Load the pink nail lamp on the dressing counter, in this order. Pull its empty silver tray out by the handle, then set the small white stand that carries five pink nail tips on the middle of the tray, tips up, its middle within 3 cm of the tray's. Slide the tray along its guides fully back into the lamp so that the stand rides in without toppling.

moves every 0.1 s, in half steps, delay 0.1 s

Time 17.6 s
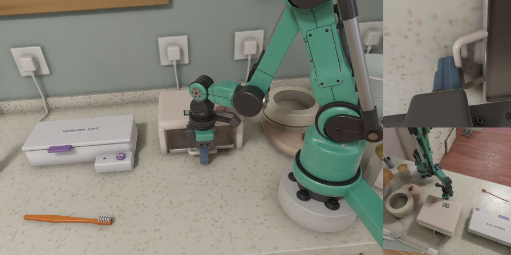C535 R500609378500600499492501600000

hold
hold
R501492490
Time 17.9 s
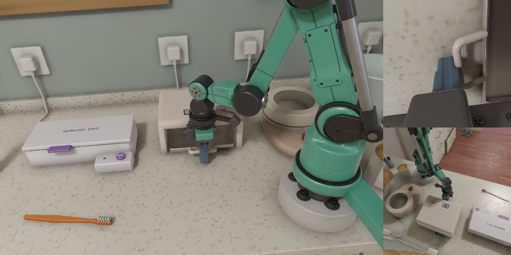C535 R500609379500600500492500600000

R501480480
R502460474
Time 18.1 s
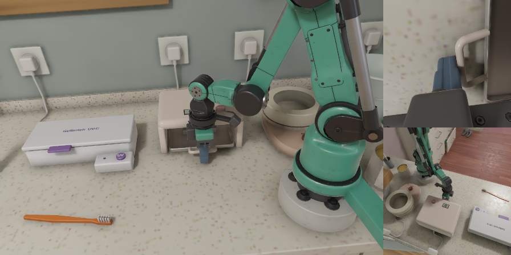C535 R501608377500600500492500600000

R502440472500500500540
R502422474500500500540
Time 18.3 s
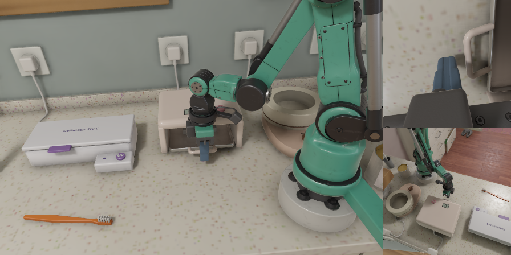C535 R501601374500600500492500600000

R501414480500500500540
R501416484500500500540
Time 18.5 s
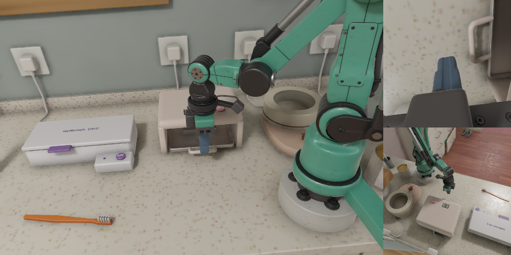C535 R501594372500600500492500600008

R501426486500500500540
R501442490500500500537
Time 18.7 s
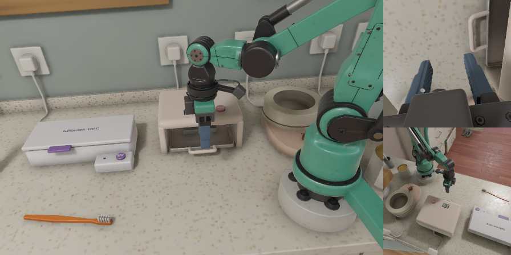C535 R501586371500600500492500600049

R500462494
R500480496
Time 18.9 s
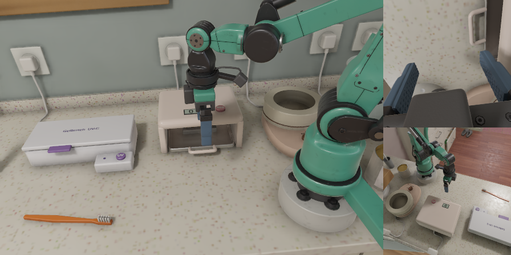C535 R501580370500600500492500600075

hold
hold
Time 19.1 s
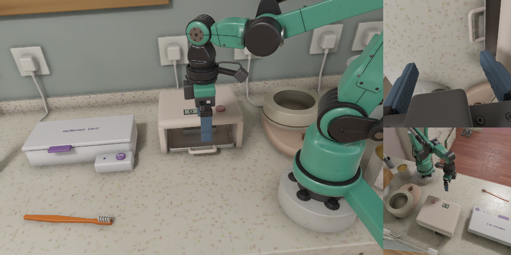C535 R501579369500600500492500600075

hold
hold
